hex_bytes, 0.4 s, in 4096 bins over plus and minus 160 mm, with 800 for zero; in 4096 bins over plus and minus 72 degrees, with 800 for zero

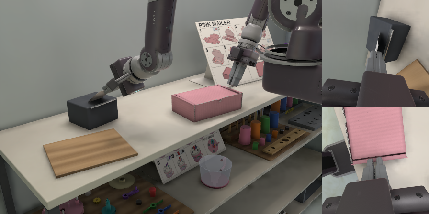R 249 321 1068, -37 90 -24, -55 -1 83, 7. L -161 275 882, -65 51 56, 39 86 -34, 0. Base. Camera 404, -1 36 93, 100 3 0

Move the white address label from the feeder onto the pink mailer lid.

7FF805802800800800E8C7FA7967C57EF800800FFF800800800
